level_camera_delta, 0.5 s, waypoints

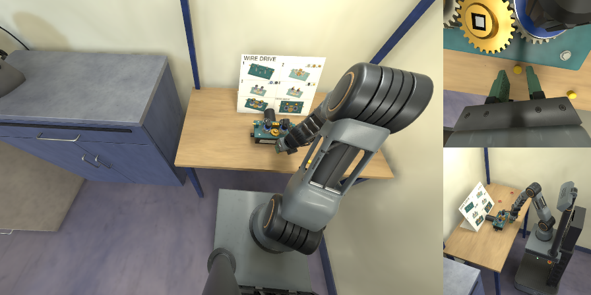R 293 666 386, -6 97 22, 96 0 27, 33. Base. Head 5 60. Camera 716, 0 86 51, 100 0 0

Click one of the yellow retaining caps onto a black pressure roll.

R500532500500500500500 B500500500
